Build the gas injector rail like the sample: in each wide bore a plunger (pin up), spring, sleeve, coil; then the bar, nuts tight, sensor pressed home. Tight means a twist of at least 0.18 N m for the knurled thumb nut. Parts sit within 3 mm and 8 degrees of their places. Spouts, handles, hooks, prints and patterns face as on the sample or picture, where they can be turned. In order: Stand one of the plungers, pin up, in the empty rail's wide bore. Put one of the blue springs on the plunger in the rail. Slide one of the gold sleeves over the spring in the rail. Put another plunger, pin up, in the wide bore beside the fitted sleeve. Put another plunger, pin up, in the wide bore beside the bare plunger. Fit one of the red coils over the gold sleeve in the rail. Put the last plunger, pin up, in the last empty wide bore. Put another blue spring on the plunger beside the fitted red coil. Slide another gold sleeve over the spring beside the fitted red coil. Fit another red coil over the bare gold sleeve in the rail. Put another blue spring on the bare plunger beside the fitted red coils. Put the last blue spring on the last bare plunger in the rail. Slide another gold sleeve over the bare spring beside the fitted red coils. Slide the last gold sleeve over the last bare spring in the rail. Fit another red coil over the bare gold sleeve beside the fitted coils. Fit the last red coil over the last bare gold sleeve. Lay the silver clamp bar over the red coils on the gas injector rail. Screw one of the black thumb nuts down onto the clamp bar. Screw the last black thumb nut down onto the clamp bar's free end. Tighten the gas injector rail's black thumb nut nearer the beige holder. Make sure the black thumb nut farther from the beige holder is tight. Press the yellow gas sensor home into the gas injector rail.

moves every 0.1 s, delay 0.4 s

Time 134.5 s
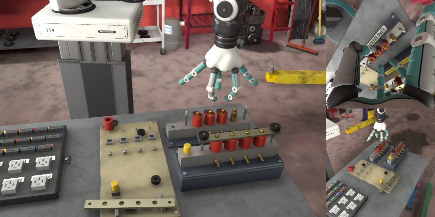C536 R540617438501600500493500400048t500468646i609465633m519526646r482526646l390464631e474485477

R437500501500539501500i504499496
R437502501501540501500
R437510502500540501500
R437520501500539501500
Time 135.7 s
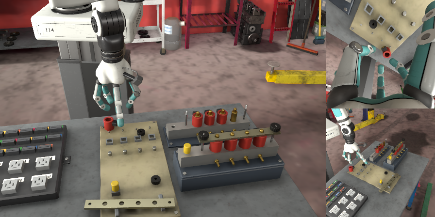C536 R465631437501600500401501515049t500468646i613463629m519526646r481526646l389464631e445474471

hold
hold
R499504500
R499510500
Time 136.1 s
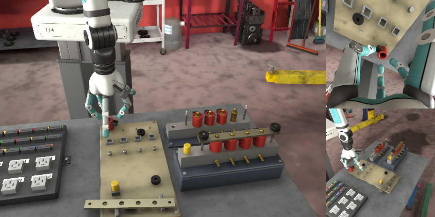C536 R460637437500600501403500525049t500468646i613463629m519526646r481526646l389464631e446478464

R499512500
R499511501
R499508501
R499507501t500501500m500499500r500499500
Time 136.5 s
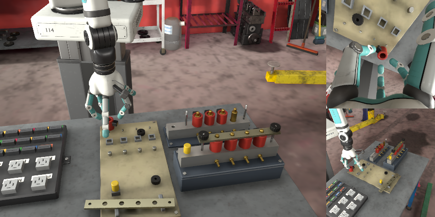C536 R460638437500600500403500526049t500468646i613463629m519526646r481526646l389464631e446478464

R499505501t500504500m498496500r502496500
R499503501
Rt500504500m497497500r502497500
Rt500504500m497497500r503497500
